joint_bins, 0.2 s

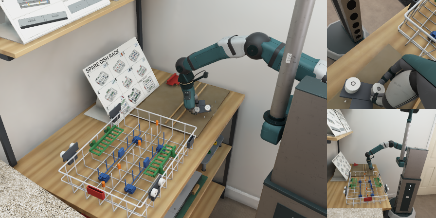R joints -93 68 58 66 -100, 62 581 69, 60 -3 -80, -77 -31 -56, 9, tips 16 32 124, 15 67 125, 6 45 63. Torso joints 751. Base. Camera -1046 -105 998, 63 51 -58, 63 -78 0

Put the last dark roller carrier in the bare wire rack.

129 131 123 148 86 0 127 128 128 128 128 128 128 128 128 128 128 128 128
